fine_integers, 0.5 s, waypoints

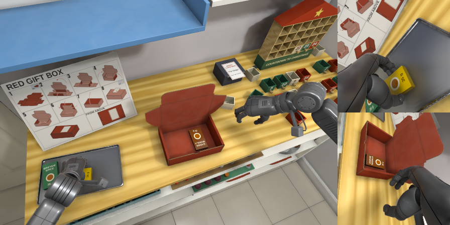R 507 -273 164, 15 -9 -98, 46 89 -1, 44, tips 15 17 124, 24 76 125, 6 76 125, -10 40 66, -22 39 59. L 485 377 23, 1 21 -98, -100 7 0, 50, tips 15 -14 124, 23 -79 126, 6 -79 125, -10 -41 59, -21 -40 54. Base. Camera 188 117 795, 55 -14 -83, -22 -97 2
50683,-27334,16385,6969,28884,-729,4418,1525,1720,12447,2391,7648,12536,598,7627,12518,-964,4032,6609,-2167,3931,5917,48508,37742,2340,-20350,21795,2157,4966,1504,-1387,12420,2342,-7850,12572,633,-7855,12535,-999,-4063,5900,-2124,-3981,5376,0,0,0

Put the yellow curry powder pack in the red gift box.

50683,-27343,16385,6970,28888,-723,4419,1511,1689,12448,2397,7652,12534,594,7573,12514,-966,4037,6537,-2151,3932,5921,48616,35611,10883,-19508,22495,2042,3517,1580,-2217,12344,2294,-7408,12542,626,-7426,12458,-978,-4247,5626,-2124,-4082,5176,-1,-8,-1
